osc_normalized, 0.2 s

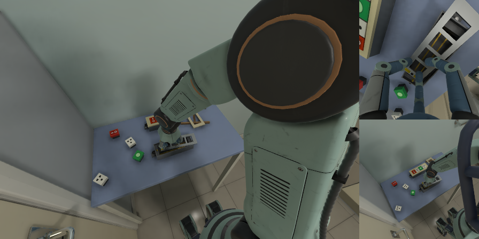R 390 73 64, 22 -3 -97, -97 6 -22, 31, tips 0 -25 146, 20 11 146, -19 11 146. Base. Camera 45 177 630, 60 -27 -76, -42 -91 0

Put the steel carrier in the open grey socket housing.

[0.011, -0.026, 0.011, 0.011, 0.056, -0.040, 0.29, 0.000, -0.096, 0.004, 0.092, 0.054, 0.007, -0.095, 0.054, 0.004, 0.000, 0.000, 0.000]
